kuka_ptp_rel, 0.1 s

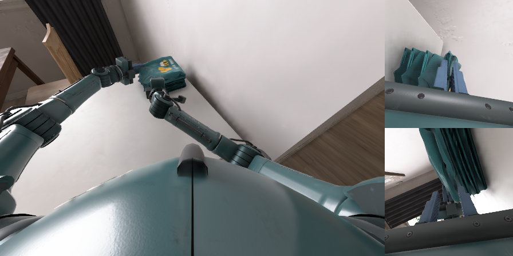R joints 39 -11 -56 78 -28 -55 -28, 589 153 883, 92 27 -27, -29 4 -96, 35. L joints 61 35 -62 46 140 -25 3, 752 262 865, 82 -51 -25, 14 -25 96, 8. Torso joints 317. Base. Head 0 54. Camera 102 0 1235, 58 0 -81, 0 -100 0

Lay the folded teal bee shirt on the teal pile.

L: PTP_REL {A1 0.21, A2 -0.02, A3 -0.22, A4 0.00, A5 -0.11, A6 0.05, A7 0.29}
L: GRIP(21.8)
